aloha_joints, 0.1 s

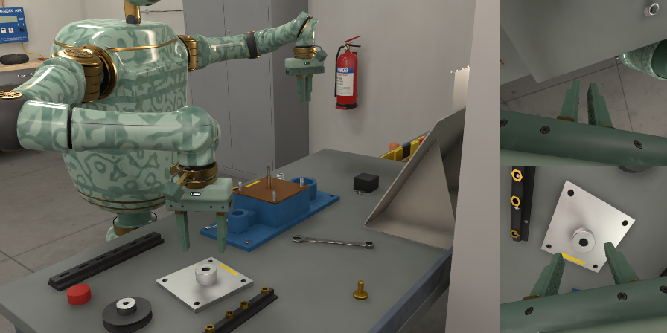R joints 80 75 -82 109 -128 99 83, 423 -399 83, 0 0 -100, -98 -19 0, 57. L joints 93 72 -73 113 140 -128 34, 418 362 213, 0 0 -100, -81 -59 0, 13. Torso joints 331. Base. Camera 799 -1126 491, -34 89 -31, 94 35 -4
[1.622, 1.250, -1.280, 1.980, 2.438, -2.230, 0.594, 0.12, 1.392, 1.309, -1.435, 1.903, -2.229, 1.735, 1.448, 0.52, 0.331, 0.000, 0.000, 0.000]

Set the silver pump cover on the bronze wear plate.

[1.622, 1.250, -1.280, 1.981, 2.437, -2.231, 0.595, 0.12, 1.344, 1.295, -1.443, 1.887, -2.233, 1.671, 1.476, 0.52, 0.331, 0.000, 0.000, 0.000]
